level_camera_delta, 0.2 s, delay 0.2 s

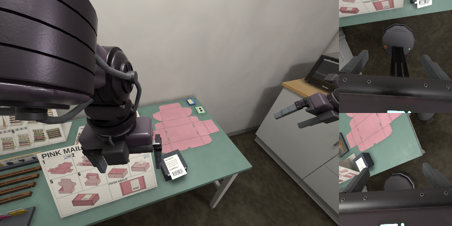R 442 346 362, -35 88 33, 93 38 -2, 110. L -86 283 156, 0 100 0, 100 0 8, 110. Base. Head -5 40. Camera 1541, 0 65 76, 100 0 0

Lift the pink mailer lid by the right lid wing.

R533611521508491501500 L500500500 B500500500
